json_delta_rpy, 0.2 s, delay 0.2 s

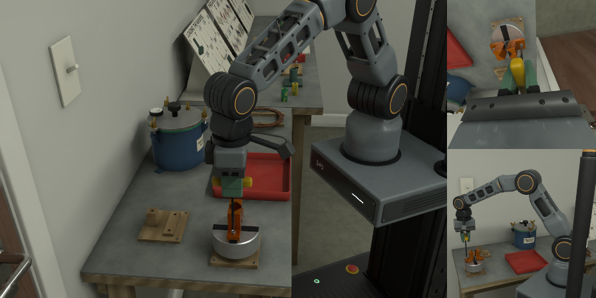R 524 177 198, 0 0 -100, 46 89 0, 15. Base. Camera 783 845 679, -30 -82 -48, -93 36 -4

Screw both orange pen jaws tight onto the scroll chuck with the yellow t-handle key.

{"arm": {"position": {"x": 0.0, "y": -0.4, "z": 0.4}, "rotation": {"roll": 0.1, "pitch": -0.1, "yaw": 25.1}, "grip": 0.01}}
